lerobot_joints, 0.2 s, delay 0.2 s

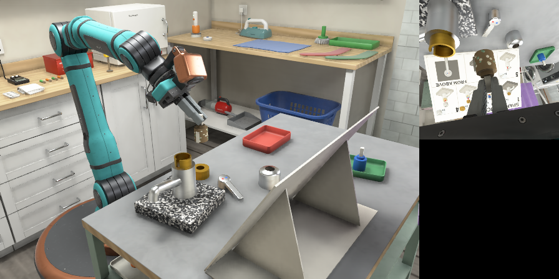R joints 25 -26 117 25 47 -36, 524 -143 214, 73 0 -68, 0 100 -1, 9. Camera 933 -883 551, -42 80 -43, 89 45 -3
{"j1.pos": 25.5, "j2.pos": -25.9, "j3.pos": 117.3, "j4.pos": 25.2, "j5.pos": 47.0, "j6.pos": -36.0, "grip.pos": 8}

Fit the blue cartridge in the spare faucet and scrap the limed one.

{"j1.pos": 10.6, "j2.pos": -26.7, "j3.pos": 120.6, "j4.pos": 19.4, "j5.pos": 41.5, "j6.pos": -26.6, "grip.pos": 0}
